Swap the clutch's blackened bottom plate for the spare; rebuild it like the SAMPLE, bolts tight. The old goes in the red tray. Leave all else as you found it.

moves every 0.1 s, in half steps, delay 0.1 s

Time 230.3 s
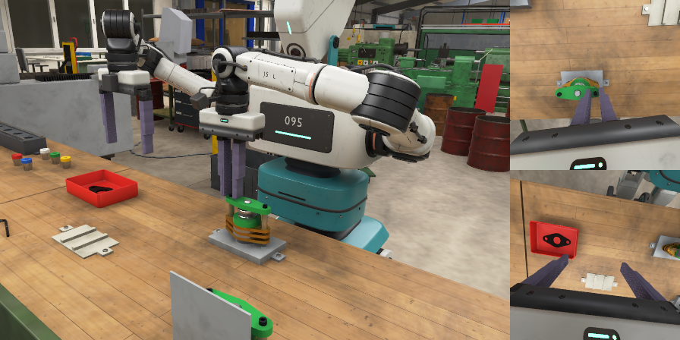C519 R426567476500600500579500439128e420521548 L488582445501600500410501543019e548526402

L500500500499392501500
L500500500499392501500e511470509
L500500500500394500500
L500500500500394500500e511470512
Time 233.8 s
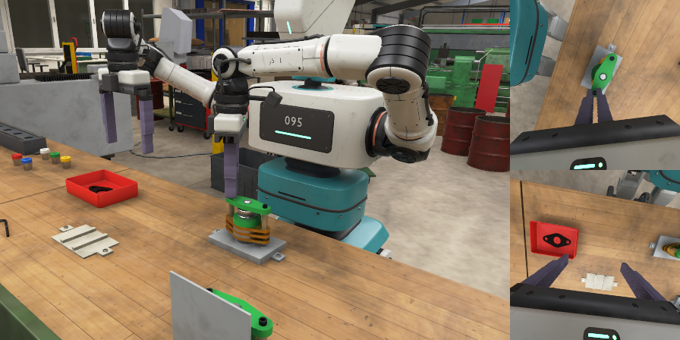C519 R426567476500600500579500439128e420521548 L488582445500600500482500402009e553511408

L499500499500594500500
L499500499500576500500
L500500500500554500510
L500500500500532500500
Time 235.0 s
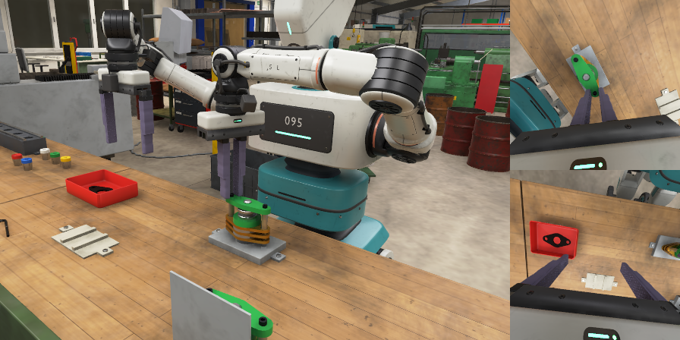C519 R426566476500600500579500439128e420521548 L488582445500600500415500447019e551518404

R483502497500516500460 L500476500
R473504495500524500460 L500462500
R465506492500530500460 L500454500
R461508490500534500460 L500460500
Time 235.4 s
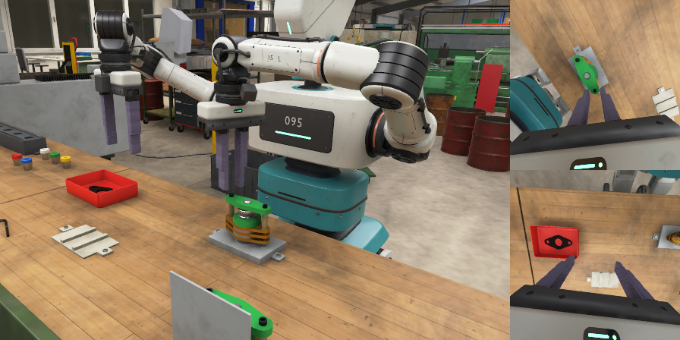C519 R422567476500600500570500429089e419521548 L488576445500600500416500447026e551516405

R461508490500538500460 L500474500500494500500
R459508489499538501460 L500486500500466500500e507480510
R459506489499536501466 L500496500500434500500e510474513
R459506492500538500500 L500500500500418500500
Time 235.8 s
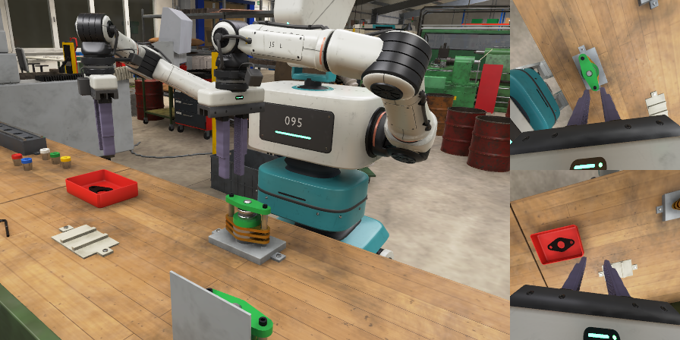C519 R413569473500600500548499412032e419522546 L488571445500600500426500432026e552512407

R458506490500538500500 L500500500500416500500
R458508490500536500500e502494487 L500500500500416500500e511476514
R461506490501536501500 L500500500501420501500
R461506490500538503500 L502494496504446502500
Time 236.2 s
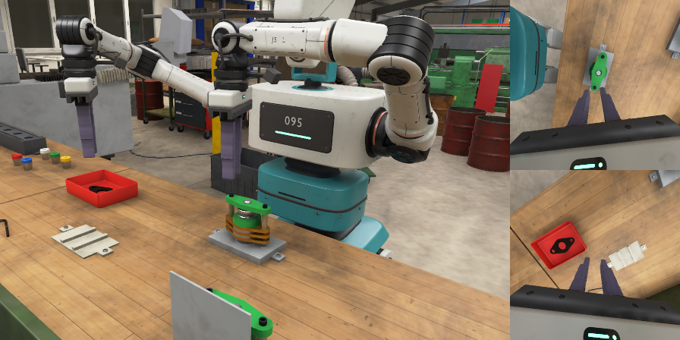C519 R404570471501600500521500402026e419522543 L488571445500600500480500402026e554507410

R459508489499538501500 L503488489508474503500
R458508490500536500500 L506480483514480506500
R459506492500536500500 L508472479520478509500
R461506490499538501500 L508468473522474509500e552508473
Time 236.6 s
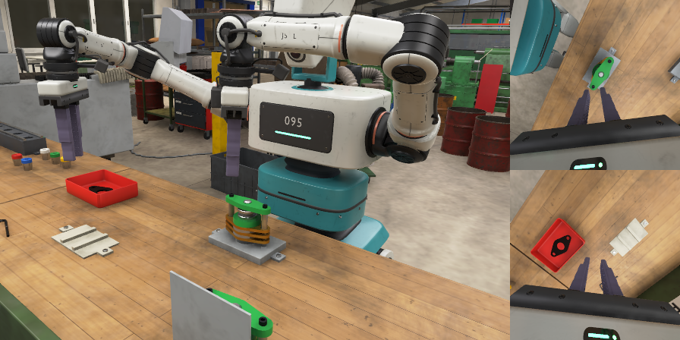C519 R395572469501600500493500400026e419521539 L489568442496600507505508400026e559507408

R459506489499538501500 L506466472522472509500
R458508490501536501500 L506466475521472510500
R458508490501536501500 L508468473522474512500
R459506489500538500500 L506466472524474511500
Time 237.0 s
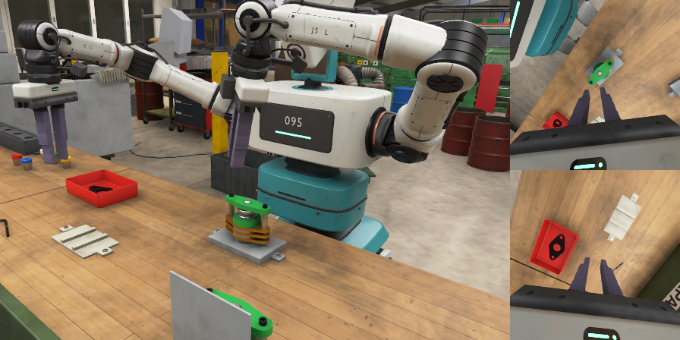C519 R386573467500600500465500406026e419522533 L490561436485596522524525406026e570509402

R461506490499538501500 L506464472522472509500
R461508490499536501500 L505464473522472509500
R458506490500536500500 L505466473524472511500
R458508490500538500500 L506466469521472510500e550514491
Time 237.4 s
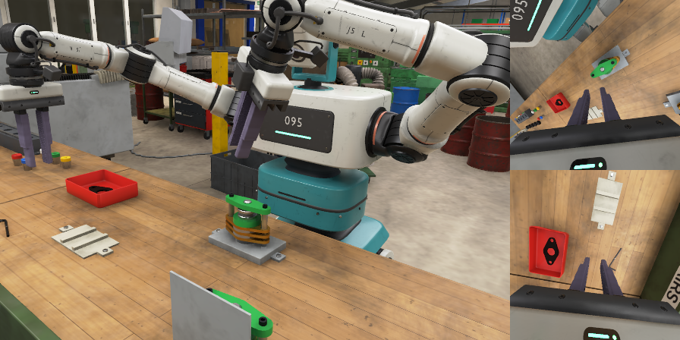C519 R377575465501600499440500420026e419523526 L492553430472590534539543419026e581513398

R461510490501536501500 L508466470521472510500e548512496
R463518493500532503500 L506464472522472509500e545514496
R468530492500528503500 L505464470524474511500e543516495
R478552494500518500500 L505464470521474510500
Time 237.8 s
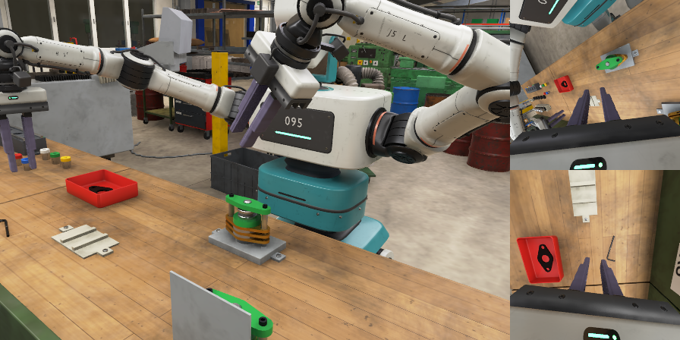C519 R369578463500600500421500438026e420526516 L493545424457580541551559438026e592516397

R489570497500510500500 L504468472520476509500
R496564498 L503474480515482507500
R497546500 L502484487510488504500
R499522499 L502492493504494502500
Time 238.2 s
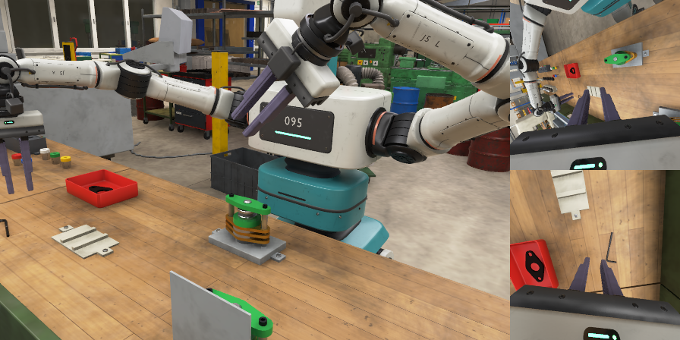C519 R367591462500600500417500444026e418532516 L494539418445572543555570455026e599520396

R500506500
hold
hold
R500500500 B501500500
B509500500
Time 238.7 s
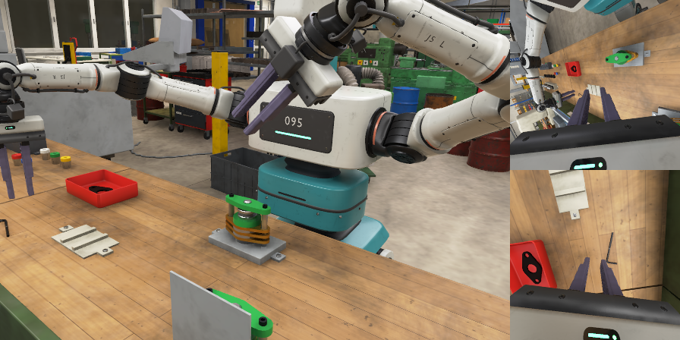C519 R367593462500600500417500444026e418533517 L494538418444571543556570456026e600520396

B521500500
B528500500
B525500500
hold
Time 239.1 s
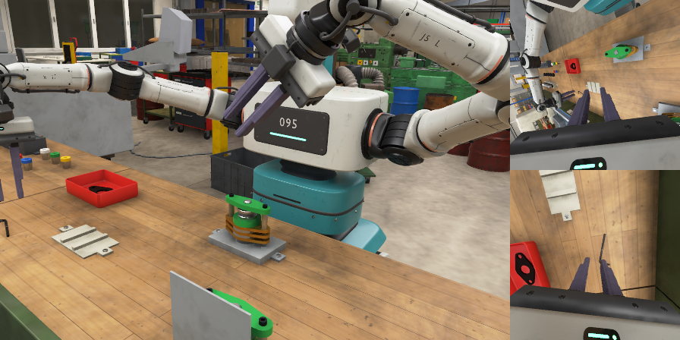C519 R362593456500600500417500444026e413533511 L490538412444571543556570456026e596520390

hold
hold
hold
hold
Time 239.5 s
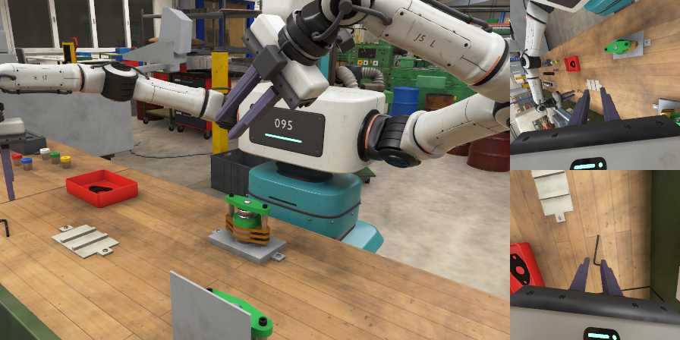C519 R360593454500600500417500444026e411533509 L488538410444571543556570456026e594520388

hold
R500502500
R500516500
R500530500
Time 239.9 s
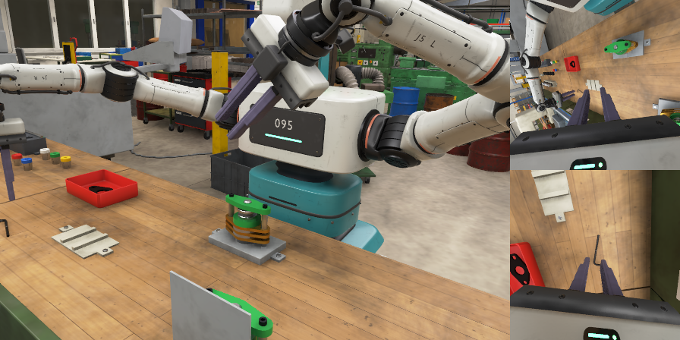C519 R360593454500600500417500444026e411533509 L488538410444571543556570456026e594520388

R500540500
R501546499
R500544500
R499536499
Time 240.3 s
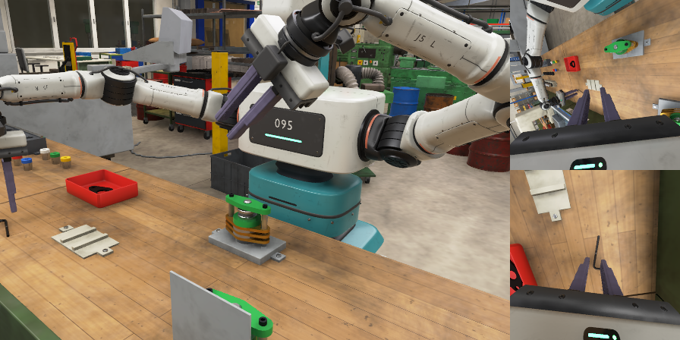C519 R360601454500600500417500444026e410536510 L488538410444571543556570456026e594520388

R501528499
R501520499
R500510500
R499504501
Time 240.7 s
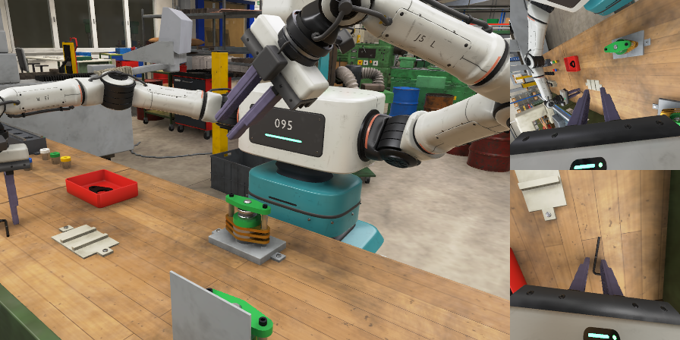C519 R360608454500600500417500444026e409538511 L488538410444571543556570456026e594520388

hold
hold
hold
R499504501500500500473
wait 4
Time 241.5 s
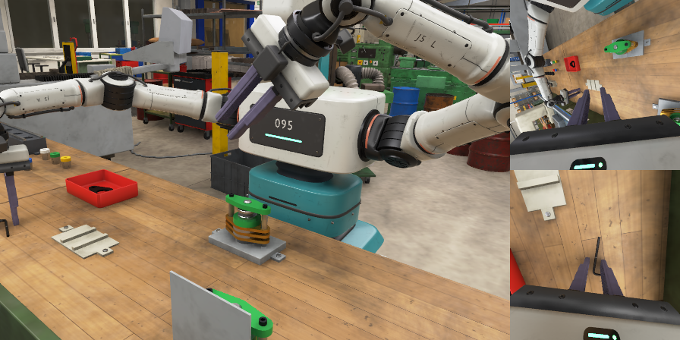C519 R360608454500600500417500444019e409539511 L488538410444571543556570456026e594520388

hold
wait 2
R500486500
R500464500
R500432497
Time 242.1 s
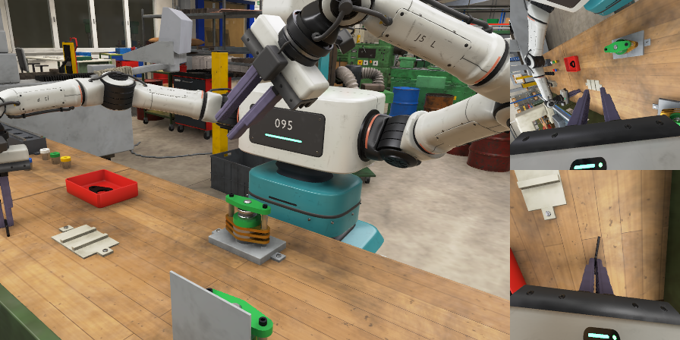C519 R360607454500600500417500444005e409538511 L488538410444571543556570456026e594520388

R501412499
R507404499501502499500
R516408499502504496500
R535424497502510493500
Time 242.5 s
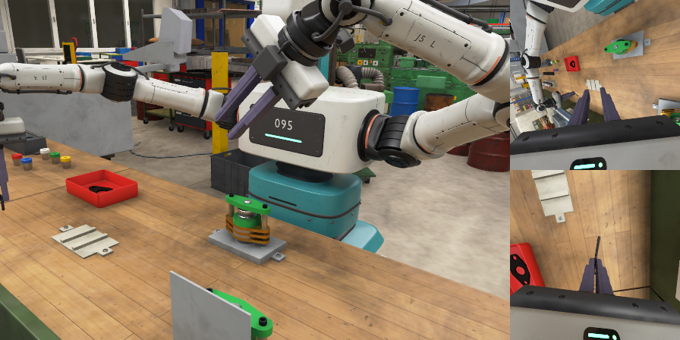C519 R361590454501600500417500444005e412532508 L488538410444571543556570456026e594520388

R554440496500516489500
R572458495499524484500
R585470494498528480500
R592474492499528479500e498482535
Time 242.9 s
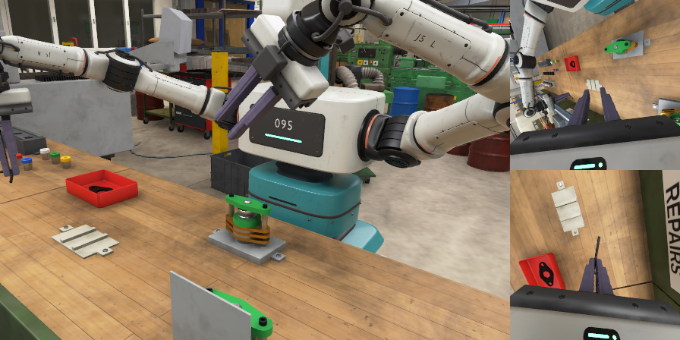C519 R372576453508600499411507455005e414526509 L488538410444571543556570456026e594520388

R594474491499530476500e501482533
R595476490499530476500
R594476491499530476500
R592474490499530479500
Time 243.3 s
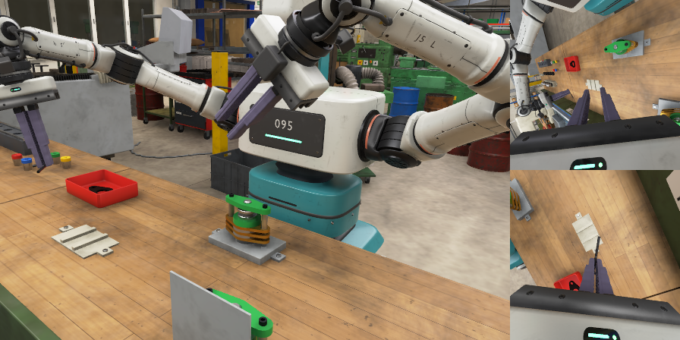C519 R392570451523597495405521475005e413522518 L488538410444571543556570456026e594520388

R594474488499530479500
R594474488498530477500
R591474488498530477500
R591474488499530476500
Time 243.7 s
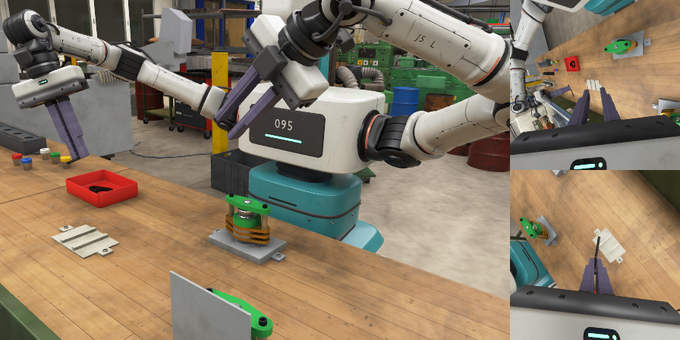C519 R412565449536593488407536496005e413522526 L488538410444571543556570456026e594520388

R592472487499530476500e502494534
R592472487498530477500
R591472488498530477500
R591472488498530477500
